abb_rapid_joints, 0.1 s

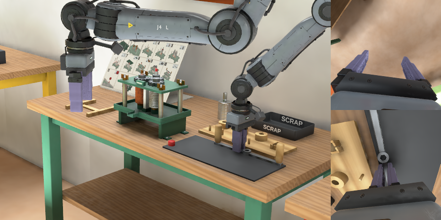R joints -32 -4 17 79 -8 -47 29, 119 -313 22, 0 0 -100, 63 77 0, 14. L joints 20 -4 -12 76 1 -96 11, 536 139 293, 0 0 -100, 0 100 0, 94. Torso joints 756. Camera 230 1414 673, 8 -95 -29, -100 -9 2
T_ROB_R: MoveAbsJ [-31.7,-4.2,16.8,79.0,-8.0,-47.3,28.8], vmax, fine, tool0;
T_ROB_R: g_MoveTo 13.6;
T_ROB_L: MoveAbsJ [19.6,-4.1,-11.8,76.3,1.3,-96.3,11.2], vmax, fine, tool0;
T_ROB_L: g_MoveTo 94.0;
Set_torso [756.0];

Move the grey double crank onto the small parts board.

T_ROB_R: MoveAbsJ [-31.7,-4.2,16.8,79.1,-7.9,-47.3,28.8], vmax, fine, tool0;
T_ROB_R: g_MoveTo 29.6;
